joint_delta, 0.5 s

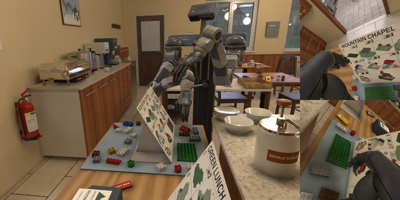R joints 14 45 -67 97 13 -90 53, 496 -2 131, -1 0 -100, 100 8 -1, 78, tips 15 0 124, 24 91 126, 6 94 125, -10 40 66, -22 39 60. L joints -9 75 -4 61 26 -103 -25, 616 21 358, 0 0 -100, -64 76 0, 96, tips 15 12 123, 21 -106 124, 4 -106 125, -13 -107 122, -28 -104 102. Torso joints 616. Base. Camera 1532 240 548, -88 -39 -29, -40 92 -3

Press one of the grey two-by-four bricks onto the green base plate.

R461504468338561723374469t500523499i499486499m500484499r500500498l501500498 L500501500500500499501500 T499 B500500500
